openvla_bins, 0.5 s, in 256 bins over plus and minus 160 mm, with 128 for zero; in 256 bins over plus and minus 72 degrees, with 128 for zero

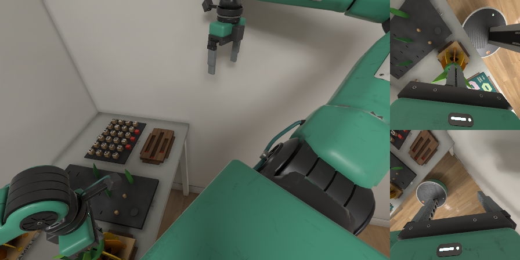R 91 -213 561, 0 70 71, 67 -52 52, 110. L -231 247 413, 1 70 71, 53 60 -60, 2. Base. Camera 653, 0 -70 -71

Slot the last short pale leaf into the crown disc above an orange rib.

128 128 128 128 128 128 255 128 131 131 128 128 128 0 128 128 128
